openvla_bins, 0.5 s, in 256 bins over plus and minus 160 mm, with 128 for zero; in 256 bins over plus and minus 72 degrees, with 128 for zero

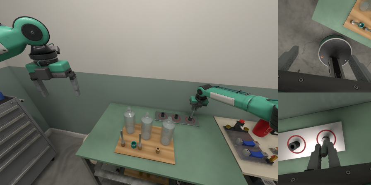R 435 127 850, 4 68 73, 98 12 -17, 14. L -301 2 418, 0 84 54, 100 -3 5, 110. Base. Camera 707, 0 -84 -54

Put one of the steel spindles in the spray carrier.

128 132 131 128 128 128 0 128 128 128 128 128 128 255 128 128 128
